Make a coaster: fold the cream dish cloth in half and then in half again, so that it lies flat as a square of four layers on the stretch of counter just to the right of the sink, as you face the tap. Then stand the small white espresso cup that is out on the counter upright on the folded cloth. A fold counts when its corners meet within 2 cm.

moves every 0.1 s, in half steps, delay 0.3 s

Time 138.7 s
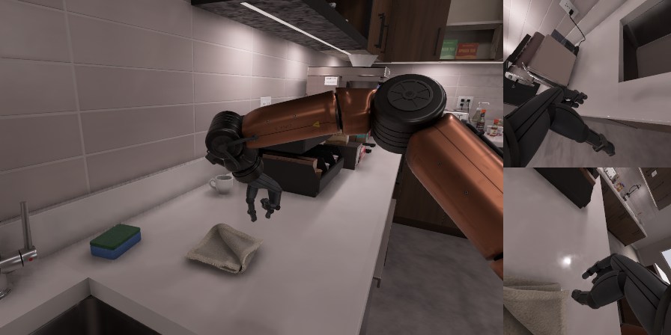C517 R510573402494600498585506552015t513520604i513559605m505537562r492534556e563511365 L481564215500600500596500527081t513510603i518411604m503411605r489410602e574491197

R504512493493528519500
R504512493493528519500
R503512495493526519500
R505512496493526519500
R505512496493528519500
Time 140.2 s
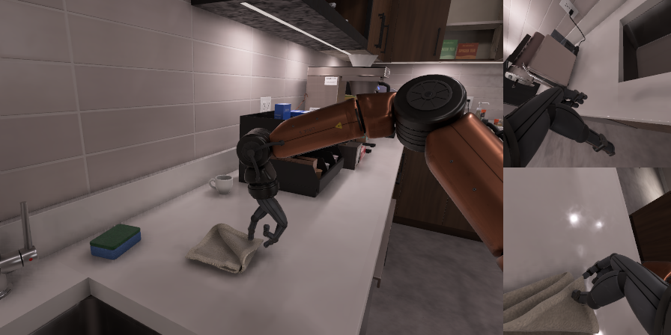C517 R509586398456590499590544502015t513520604i513559605m505537562r492534556e573511368 L481564215500600500596500527081t513510603i518411604m503411605r489410602e574491197

hold
Ri500496500
Rt500503500i500496500
R498500499t500503500i500496500
Ri500496500
Rt500503500i500495500
Rt500503500
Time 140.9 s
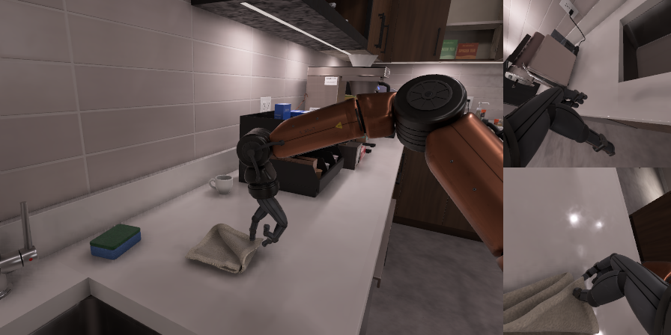C517 R509586398456590499590544502009t513524604i513555605m505537562r492534556e573511368 L481564215500600500596500527081t513510603i518411604m503411605r489410602e574491197

Rt500503500i501495500
Rt500498500i501495500
Ri501495500
Ri501495499
Ri501495499
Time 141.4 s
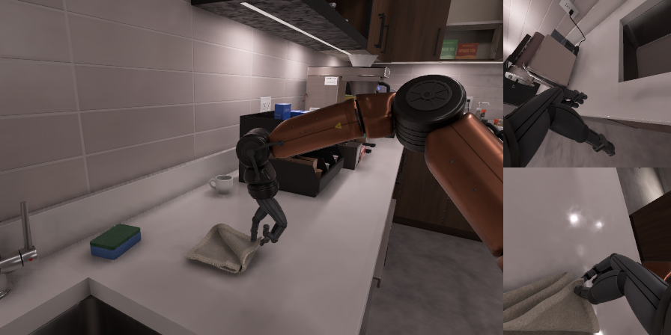C517 R509586398456590499590544502001t513529604i514547606m505537562r492534556e573511368 L481564215500600500596500527081t513510603i518411604m503411605r489410602e574491197

Ri500496499
hold
Ri500497499
Rt501516495i502486494m500500499r500500499
Rt503531486i506473482m500500497r500500497
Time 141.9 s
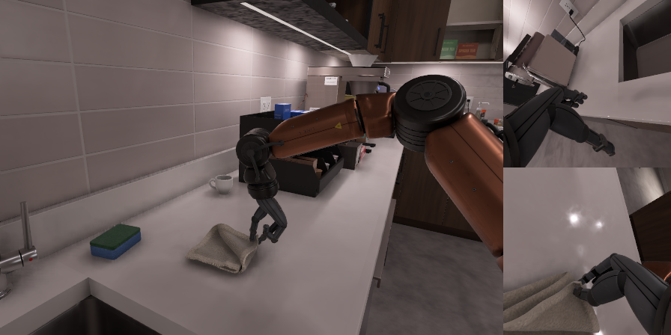C517 R509586398456590499590544502001t513525604i514541605m505537562r492534556e573511368 L481564215500600500596500527081t513510603i518411604m503411605r489410602e574491197

Rt506541475i509463469
Rt506541475m500500497
R499498502t506540476m500500497r500500498
Ri509463468r500500498
Rt508538476m500500497r500500498
R498500499r500500498
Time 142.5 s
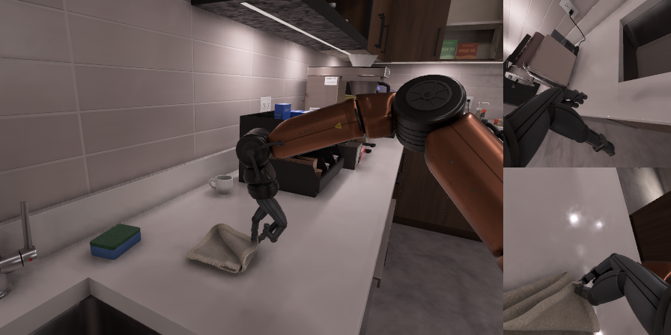C517 R509586398456590499590544502000t512530603i515539604m505537559r492534553e573511368 L481564215500600500596500527081t513510603i518411604m503411605r489410602e574491197

Rm500500498r500500498
Rm500500498r500500498
Rm500500498r500501498
Rm500501498
Ri510462467
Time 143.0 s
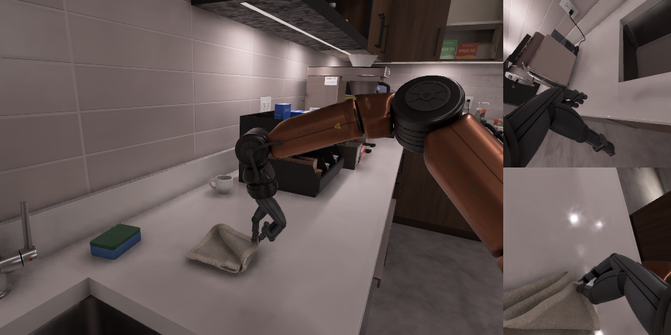C517 R509586398456590499590544502000t511532603i515540605m506537555r492534549e572512368 L481564215500600500596500527081t513510603i518411604m503411605r489410602e574491197

Rr500501499
hold
R500496500
R496480500501492494500
R488464497503484488500r500501500
R477456496503480483500
R469454494503476483500t508537476
R457456491504474481500
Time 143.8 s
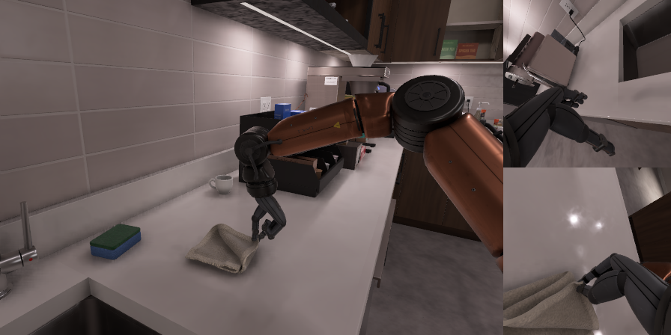C517 R508584398458591498591542505000t511532603i514540605m506538553r492536547e572511368 L482564215500600500596500527081t513510603i518411604m503411605r489410602e574491197

R450460490505474480500i510462467
R456468488503478483500
R470478492502484489500
R486488496501492494500
hold
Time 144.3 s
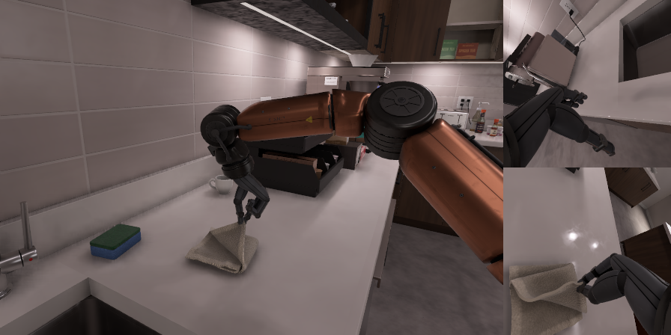C517 R499572396475597494593526526000t511532603i514540605m506538553r492537547e558515366 L481564215500600500596500527081t513510603i518411604m503411605r489410602e574491197

hold
hold
R482500499503488495500e477504489
R464502495507478488500e450512478
R453506489510474483500e440518472
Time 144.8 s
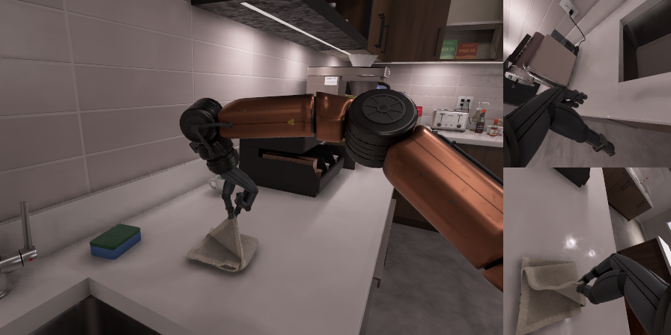C517 R495569395481598493592520533000t511532603i514540605m506538553r492537547e552517364 L481564215500600500596500527081t513510603i518411604m503411605r489410602e574491197

R455510490510474483500e439520469
R456516488510474483500i510462467e445522468
R457524487511476485500e451524469
R464532486510476487500
R472534488510478487500
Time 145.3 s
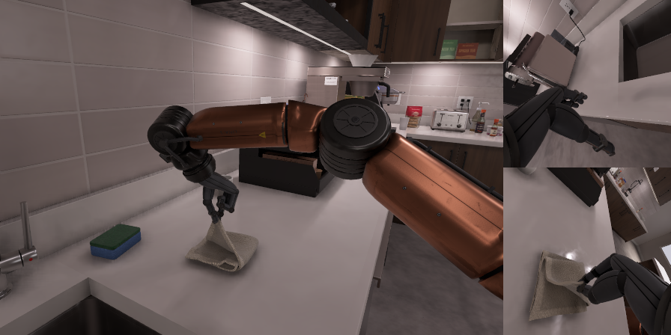C517 R487571394493600496586508551000t511532603i514540605m506538553r492537547e541521358 L481564215500600500596500527081t513510603i518411604m503411605r489410602e574491197

R480530491509484489500
R485526494507488492500
R493516496505492496500
hold
hold
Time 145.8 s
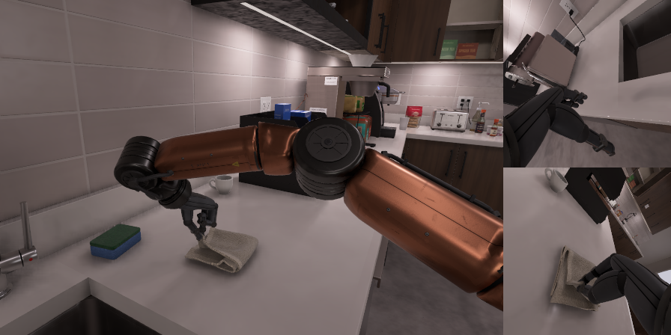C517 R478579391506600505574492567000t511533603i514540605m506538553r492537547e531527353 L481564215500600500596500527081t513510603i518411604m503411605r489410602e574491197

hold
R492508493502496497500
R485516489506492494500i510462467
R484520488507490495500
R489516491505490496500
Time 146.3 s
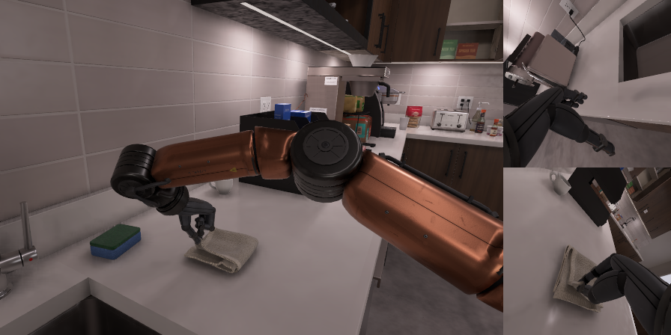C517 R477581390508599508571489569000t511533603i514540605m506538553r492537547e530528352 L481564215500600500596500527081t513510603i518411604m503411605r489410602e574491197

R496508495
R499502497501498498500
hold
hold
Rt507533480i508465473m500500501r500499500
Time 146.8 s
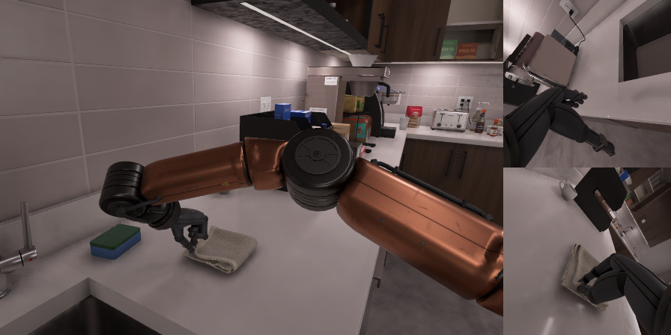C517 R474585388512599512565483574000t511533603i514540605m506538553r492537547e527531350 L481564215500600500596500527081t513510603i518411604m503411605r489410602e574491197

R500500500t505518492i504482489m500499504r500498503
Rt502498500i499507499m500500505r500499505
Rt502490502i498516501m500499507r500498507
Rt503487502i498517500m500499506
Ri499514501r500499504
Rt501496500i500505500
Ri500499500r500500501
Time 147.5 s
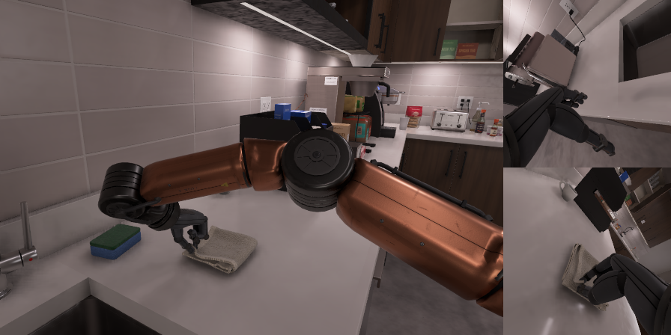C517 R474585388512598513565483574000t510532603i514544604m506537557r492535551e527531350 L481564215500600500596500527081t513510603i518411604m503411605r489410602e574491197

Rt500501500i500498500
hold
R503492502499496502500
R507478504496484502500
R509466508493476505500
R514464512490472506500
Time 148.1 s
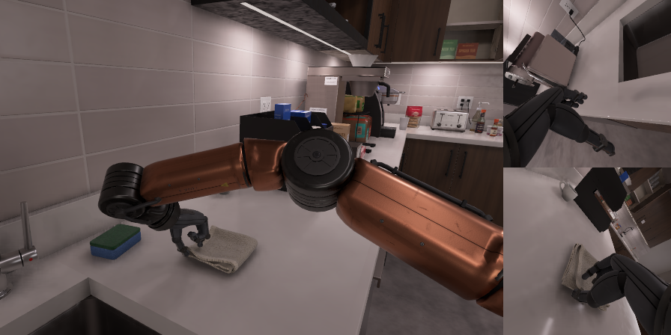C517 R474585388512598513565483574013t513522604i513557605m506536562r492534556e527531350 L481564215500600500596500527081t513510603i518411604m503411605r489410602e574491197

R517468519491470504500
R518474524491470504500
R521476528490470506500
R521478531490470506500
R519480527491472504500
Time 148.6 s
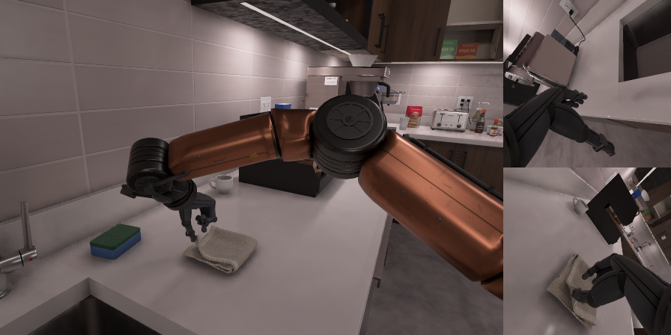C517 R477577391506600508545491589013t513522604i513557605m506536562r492534556e537519354 L481564215500600500596500527081t513510603i518411604m503411605r489410602e574491197

R515484522494476503500
R510488515495484501500
R505494507497494501500
hold
hold
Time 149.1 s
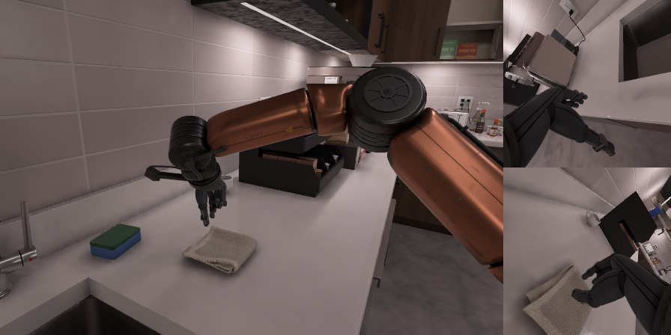C517 R482572398501600501522499598013t513522604i513557605m506536562r492534556e550510357 L481564215500600500596500527081t513510603i518411604m503411605r489410602e574491197

hold
R500516512500496500500
R496534523500492500500
R495544529500490500500
R496544528500492500500
R499536518
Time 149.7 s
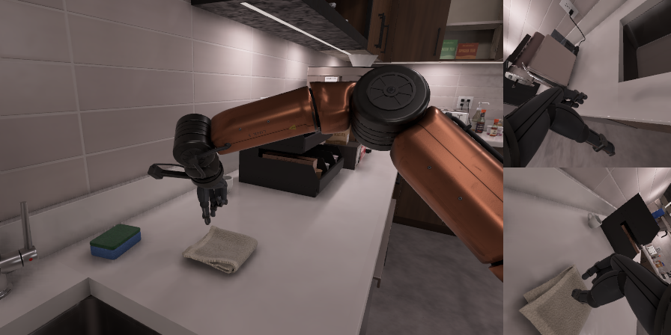C517 R482573399500600500519500598013t513522604i513557605m506536562r492534556e551509357 L481564215500600500596500527081t513510603i518411604m503411605r489410602e574491197

R499530509500498500500
R500526504
R501522503
R501512503t500502500i500499500
Rt500508498i501492498m500500499r500500499
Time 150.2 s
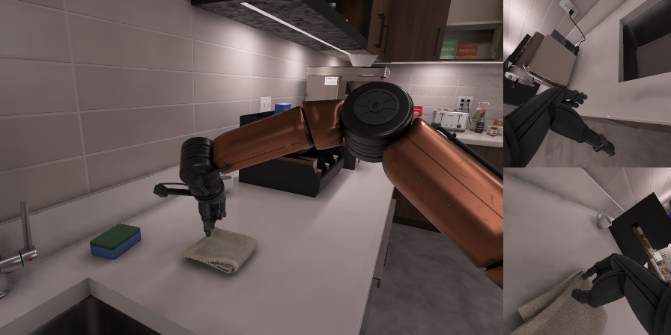C517 R481584405501600500514500599013t513522604i513557605m506536562r492534556e549515361 L481564215500600500596500527081t513510603i518411604m503411605r489410602e574491197

Rt501515496i502486496m500500497r500500497
Rt501514496i502487496
Rt501507498i501495499m500500497
R501500498t500500501i500501501m500500497r500500498
Rt499498501i499502501r500500498
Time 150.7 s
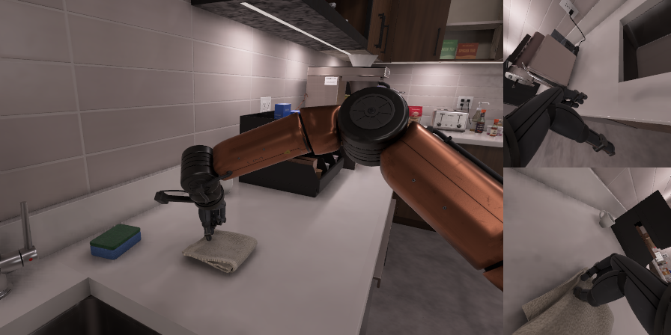C517 R481587406501600500513500599003t513528603i514550603m506536561r492534555e549516362 L481564215500600500596500527081t513510603i518411604m503411605r489410602e574491197

R500500500t499497501i499503501m500500497r500500498
Rm500501499r500501498
R500498500t500497501i499502501r500501499
R500490500t500496501i499503501m500500502r500500501
R503482499t500493501i499506501m500501503r500500504
R503482499t500491501i500508501m500499505r500500505
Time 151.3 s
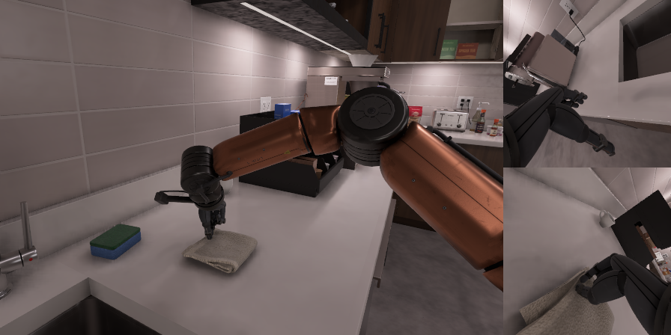C517 R481587406501600500513500599000t513531603i514549604m506537556r492534551e549516362 L481564215500600500596500527081t513510603i518411604m503411605r489410602e574491197

R503486499i500506501r500500504
Rm499499503
hold
hold
hold
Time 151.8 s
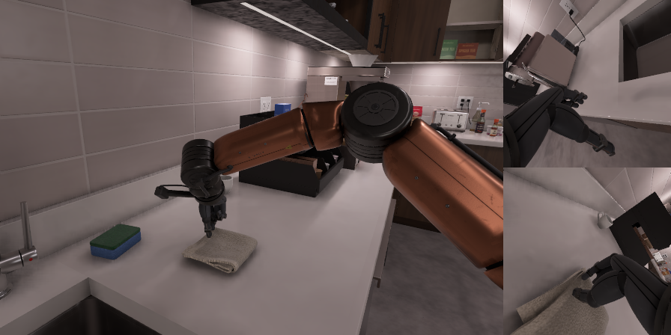C517 R481584406501600500513500599012t513522604i513557605m506536561r492534555e550515361 L481564215500600500596500527081t513510603i518411604m503411605r489410602e574491197

hold
R502506501
R502512501
R500514500
R501512498
R501506498
hold
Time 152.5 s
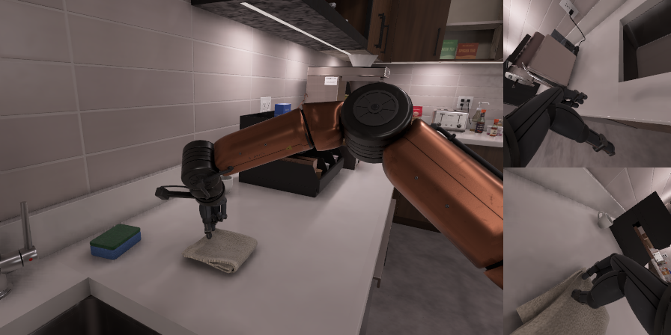C517 R481585406501600500513500599014t513521604i513558606m505536562r492534556e550515361 L481564215500600500596500527081t513510603i518411604m503411605r489410602e574491197

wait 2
Ri499501499
hold
Ri499501500
hold
R500500500502500501500t500505499i500496499
R500500500507500500500t501513497i502488497m500500498r500500497
R501502498512500500500t501516496i502486496m501500497
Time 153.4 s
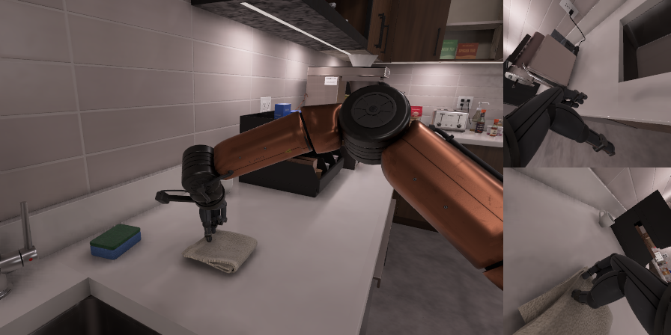C517 R481586405501600500513500599014t513521604i512559605m505536562r492534556e549516361 L481564215500600500596500527081t513510603i518411604m503411605r489410602e574491197

Rt501510498i502491498
R500500500503500499500t500502500i500499500m500500497r500500498
Rt499497501i499503501r500500498
Rt499497502i499503502m500500497r500500498
Rt499496502i499503502r500500498
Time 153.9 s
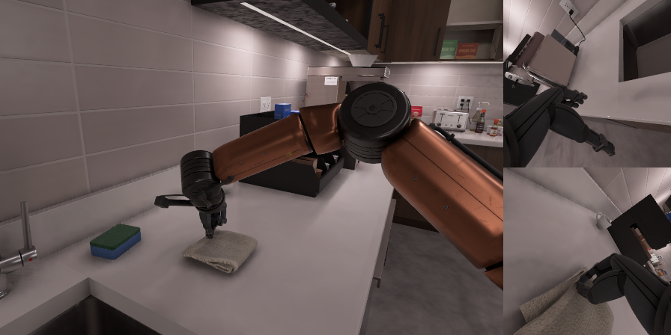C517 R481587405501600506513494599000t514534602i514547602m506536559r492534553e549515361 L481564215500600500596500527081t513510603i518411604m503411605r489410602e574491197

Rt500497501m500501499r500501499
Rm500501501r500501500
Rm500500502r500500502
Rt500502500i500497500m500500503
Rt502515495i503485494m500500502
R501500503t504528486i506473485m500500499r500500499
R500500504t505534478i507468477m500500497r500500498
R501498505i506472479
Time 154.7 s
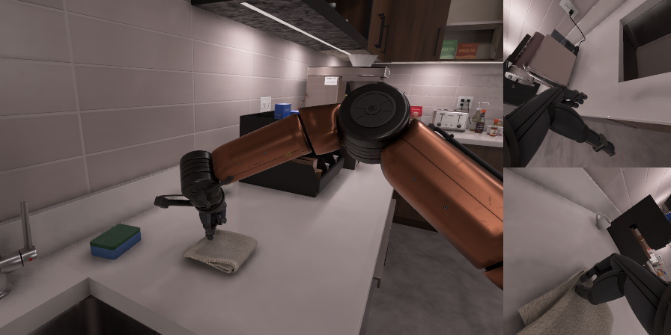C517 R481587406501600506513494599001t513530603i513550605m506537557r492535551e549515361 L481564215500600500596500527081t513510603i518411604m503411605r489410602e574491197

R502498504m500500497r500500498
R501498503t508520486i503485489r500500498
R500500504t508516490i502494497m500500498
Rt503484511i495521514m500498508r500499506
Rt503483510i496519512
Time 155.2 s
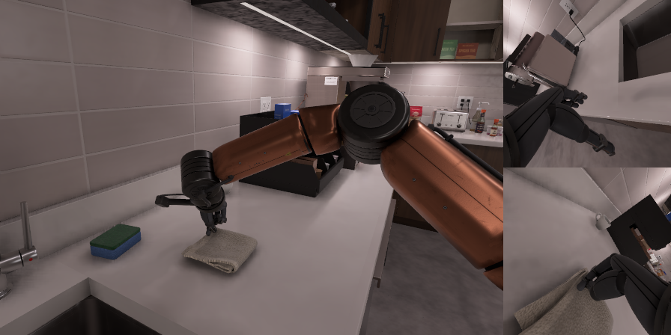C517 R481587407501600506514494599000t509548596i518527593m506537556r492534550e549515361 L481564215500600500596500527081t513510603i518411604m503411605r489410602e574491197

R502498501t504486508i497514509
R500498500t503491504i498510505m500500502
R499492497t503476503i497526504
R499484495t503475503i497524503
R500482493t505479502i498522502
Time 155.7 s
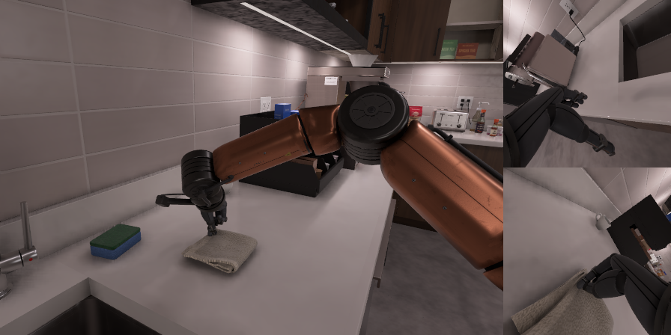C517 R481587407501600506513494599000t508544601i516534601m505536561r492533554e549516361 L481564215500600500596500527081t513510603i518411604m503411605r489410602e574491197

R499488490t503490500
R501496491
R500498496t502499500
hold
hold
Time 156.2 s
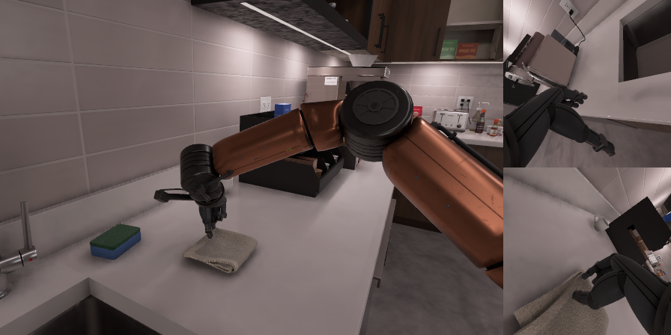C517 R481584406501600506513494599016t511519604i513559605m505537562r492533555e549514360 L481564215500600500596500527081t513510603i518411604m503411605r489410602e574491197

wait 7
R500506500
R500512500
R500510500
hold
hold
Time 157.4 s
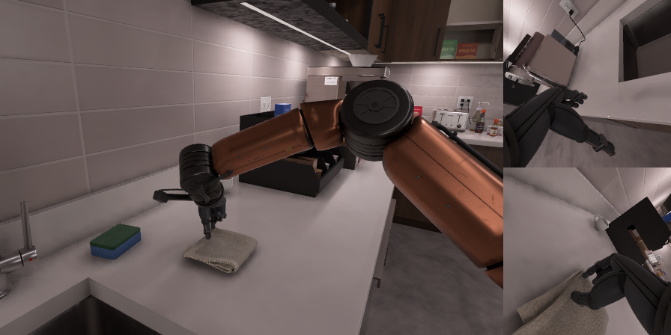C517 R481584405501600506514494599018t513518604i513560605m505537562r492533555e549514360 L481564215500600500596500527081t513510603i518411604m503411605r489410602e574491197

hold
R502506501t500504501i500495500
R502510501
R501508503t500505500i500494500
Rt500506500i500494500
R501500503t500506500i500494500
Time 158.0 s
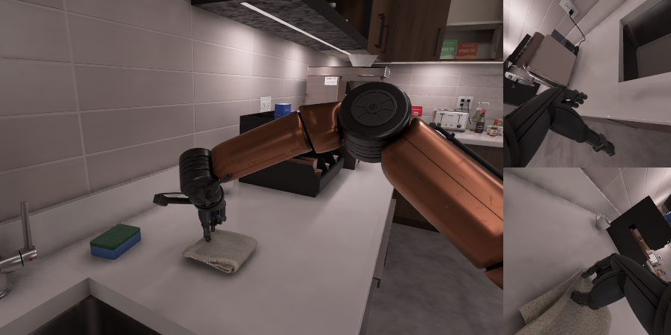C517 R481586405501600506513494599017t513519604i513559606m505537562r492533555e549515360 L481564215500600500596500527081t513510603i518411604m503411605r489410602e574491197

R501500505i501493500
Rt500507499i501493499
R500500504t500507499i501493499
R500500504t500507499i501493499
R502500504t500506499
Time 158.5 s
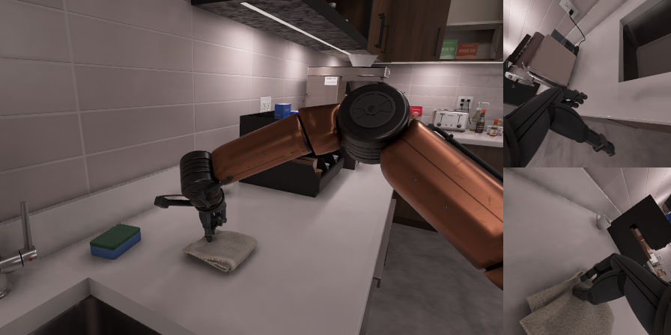C517 R481587406501600506513494599006t513525605i513551606m505537562r492533555e549515361 L481564215500600500596500527081t513510603i518411604m503411605r489410602e574491197

R502500504t500502500i501493499
R500500504i501493498
Ri501493498
Rt499505499i500496499
Rt502521492i503482492m500500499r500500499
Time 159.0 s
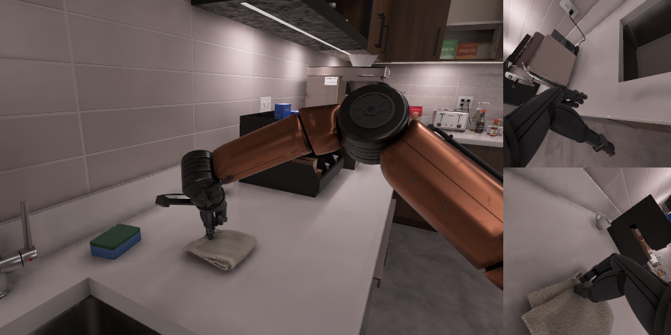C517 R481587407501600506513494599001t513529605i514547606m505537562r492533555e549516361 L481564215500600500596500527081t513510603i518411604m503411605r489410602e574491197

Rt504536482i507468480m500500497r500500498
Rt507543472i510460469r500500497
R502500501m500500497
R502492501m500500497r500500498
R500484500r500500498
R500480500t506542472m500500497r500500498
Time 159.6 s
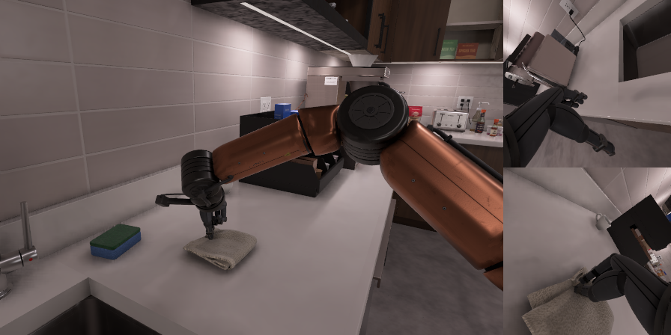C517 R481587407501600506513494599000t513530605i514542605m505537560r492534553e549516361 L481564215500600500596500527081t513510603i518411604m503411605r489410602e574491197

R500480500r500500498
R500486500m500500498r500500498
Rm500500498r500501498
hold
Rm500501498
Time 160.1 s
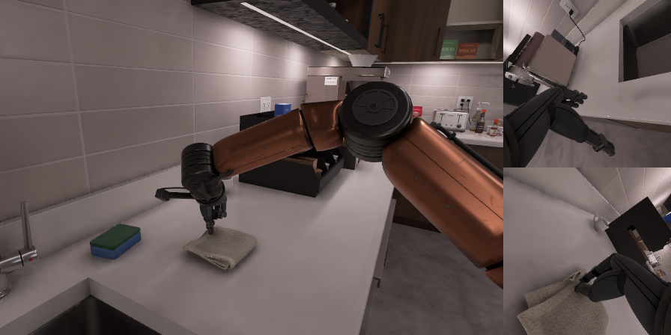C517 R481584408501600506513494599000t513530605i514543605m505537556r492534550e549514360 L481564215500600500596500527081t513510603i518411604m503411605r489410602e574491197

Rr500501499
R502508501
R502516501i510460468
R502512501r499501499
hold
hold
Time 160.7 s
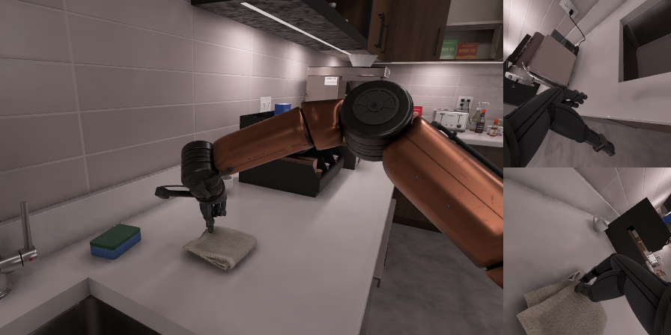C517 R481583408501600506513494599000t513530605i514543605m505538553r492535548e549514360 L481564215500600500596500527081t513510603i518411604m503411605r489410602e574491197

Ri510461469
Rt504534481i507468479m500500502r500500502
Rt501514494i502490494m500499506r501498505
Rt500497499i499509499m500500507r501499505
Rt500493500i499512500m500500505r500499505
Rt500491501i499512500r500499505
Ri499507500m500500502
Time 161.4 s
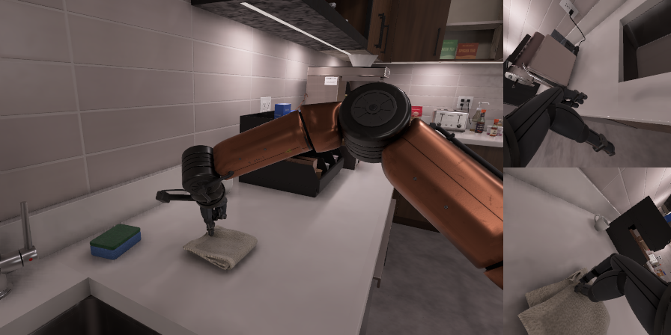C517 R481585408501600506513494599000t513530605i514543605m506537555r491535549e549515361 L481564215500600500596500527081t513510603i518411604m503411605r489410602e574491197

Rt500498500i500502500
Ri500499501
Rt500501500m500500501
Ri500499500
R500488500
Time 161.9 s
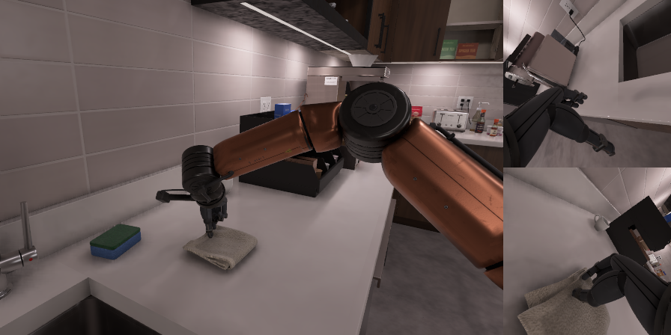C517 R481585408501600506513494599011t513523605i513556605m506537561r492534555e549515361 L481564215500600500596500527081t513510603i518411604m503411605r489410602e574491197

R500476500m500499501
R501472498
R501476498
R500484500
hold
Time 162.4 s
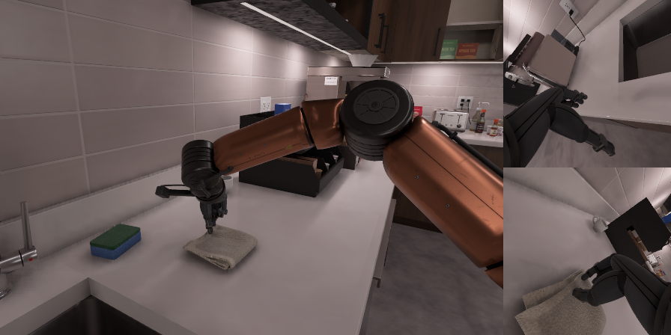C517 R481582408501600506513494599010t513524605i513555605m506537562r492534556e549514360 L481564215500600500596500527081t513510603i518411604m503411605r489410602e574491197

hold
hold
R501510503t500498500i500502500
R499522506
R499524506
R500520504
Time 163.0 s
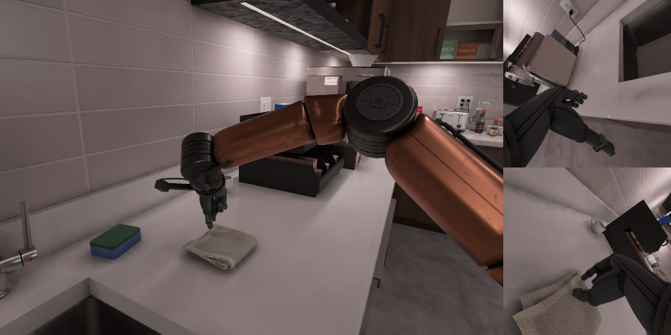C517 R481579408501600506513494599009t513524605i513555605m506536563r492534556e550513359 L481564215500600500596500527081t513510603i518411604m503411605r489410602e574491197

R502518501
R500514500
R500508500
hold
hold
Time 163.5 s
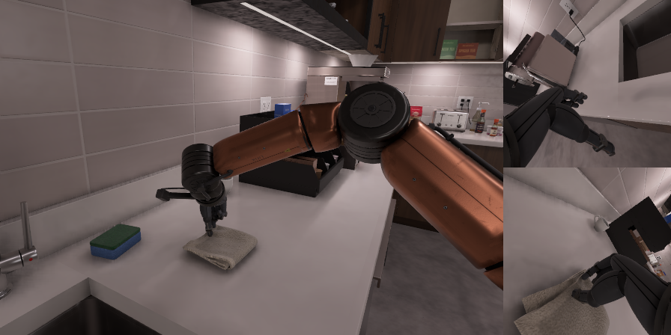C517 R481585409501600506513494599012t513522605i513557605m506536563r492534556e549515361 L481564215500600500596500527081t513510603i518411604m503411605r489410602e574491197

hold
Rt500506500i500495500
hold
Rt500506500i500495500
Rt500506500i500495500
Rt500506500i500495500
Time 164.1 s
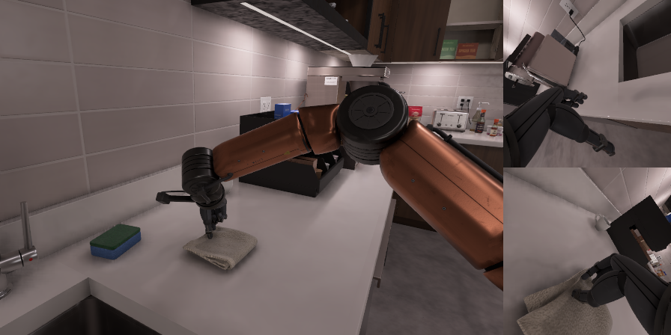C517 R481586409501600506513494599012t512522605i513557605m506536563r492534556e548516361 L481564215500600500596500527081t513510603i518411604m503411605r489410602e574491197

Rt500506500i501494500
Rt500506500i501494500
Rt500507499i501494499
Rt500508499i501493498
Rt500508499i501492498
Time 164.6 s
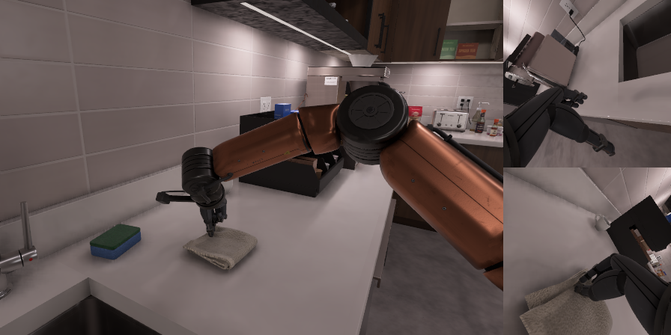C517 R481586409501600506513494599000t513531605i513548606m506536563r492534556e548516361 L481564215500600500596500527081t513510603i518411604m503411605r489410602e574491197

Rt502519492i503481492m500500499r500500499
Rt505535481i507467481m500500497r500500497
Rt507548468i510456466
Rt506548469m500500497
Ri510457467m500500497r500500498
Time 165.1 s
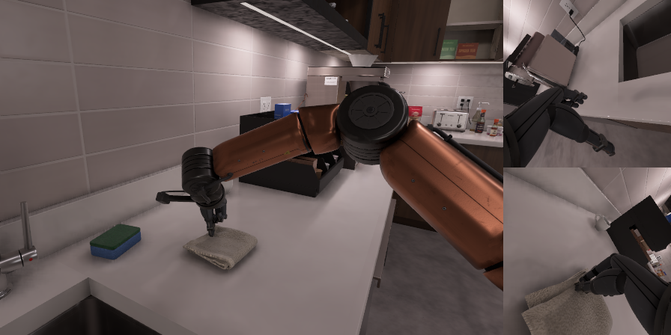C517 R481586409501600506513494599000t512533606i513547606m506536563r492534556e548516361 L481564215500600500596500527081t513510603i518411604m503411605r489410602e574491197

R501500503r500500498
Rm500500497r500500498
Rr500500498
R502500501m500500497r500500498
R501498503r500500498
